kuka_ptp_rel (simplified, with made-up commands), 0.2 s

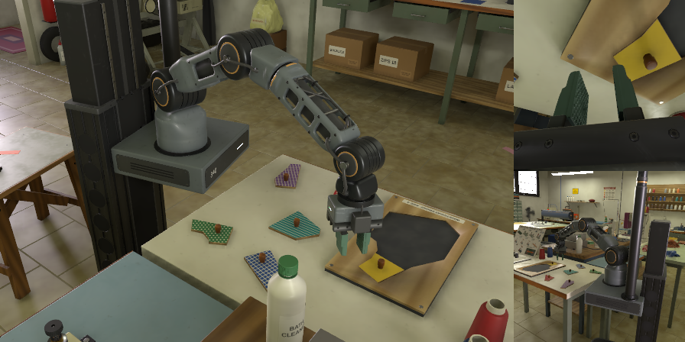R joints 26 55 62 -2 59 -145, 603 -266 69, 5 -6 -100, 86 51 1, 30. Torso joints 463. Base. Camera 723 -1049 677, -33 80 -50, 92 39 1

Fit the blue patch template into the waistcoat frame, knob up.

PTP_REL {A1 3.56, A2 -4.93, A3 9.25, A4 1.94, A5 -2.02, A6 -0.78}
